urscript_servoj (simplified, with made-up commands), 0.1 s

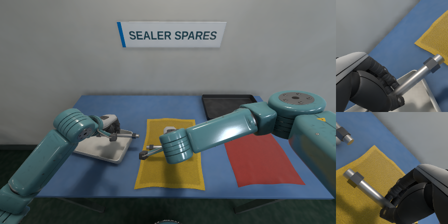R joints 87 14 -104 118 38 -92 109, 418 -4 876, -1 0 -100, 100 0 -1, 10, tips 15 34 124, 20 59 126, 5 60 125. L joints 26 35 -24 127 22 -93 37, 468 223 888, 0 0 -100, -100 2 0, 10, tips 15 -34 124, 21 -59 126, 4 -59 125. Torso joints 291. Base. Head 0 46. Camera 160 1 1347, 69 0 -72, 0 -100 0
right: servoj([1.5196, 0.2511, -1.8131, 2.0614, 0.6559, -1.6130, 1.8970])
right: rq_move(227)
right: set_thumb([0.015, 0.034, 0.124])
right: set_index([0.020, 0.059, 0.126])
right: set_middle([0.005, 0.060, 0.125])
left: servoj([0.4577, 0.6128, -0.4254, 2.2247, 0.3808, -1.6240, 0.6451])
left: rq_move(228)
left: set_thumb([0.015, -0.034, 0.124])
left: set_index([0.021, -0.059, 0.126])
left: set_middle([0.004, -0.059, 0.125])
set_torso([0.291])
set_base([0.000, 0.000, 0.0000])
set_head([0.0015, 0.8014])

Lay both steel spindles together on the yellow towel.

right: servoj([1.5201, 0.2510, -1.8115, 2.0535, 0.6589, -1.6070, 1.8908])
right: rq_move(255)
right: set_thumb([0.016, 0.053, 0.118])
right: set_index([0.020, 0.046, 0.121])
right: set_middle([0.004, 0.054, 0.122])
left: servoj([0.4622, 0.6108, -0.4256, 2.2156, 0.3836, -1.6211, 0.6418])
left: rq_move(255)
left: set_thumb([0.017, -0.052, 0.118])
left: set_index([0.020, -0.047, 0.121])
left: set_middle([0.004, -0.054, 0.123])
set_base([-0.029, -0.007, 0.0028])
set_head([0.0026, 0.8023])
